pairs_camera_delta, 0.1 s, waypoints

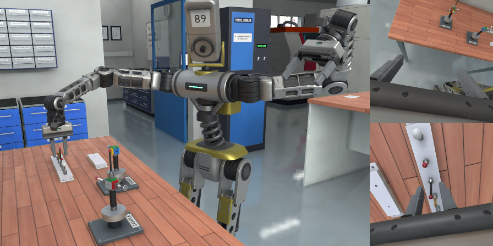R -511 124 1298, 1 97 23, -87 13 -47, 32. L 331 -129 900, -61 79 -9, -46 -26 85, 110. Base. Camera 486, -1 -97 -23

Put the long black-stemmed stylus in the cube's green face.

R: position x=+1 y=+30 z=+6 rotation rx=-0.2 ry=+0.0 rz=-0.1 | L: position x=+0 y=+0 z=+0 | base forward=+0 left=+0 turn_left=+0.0
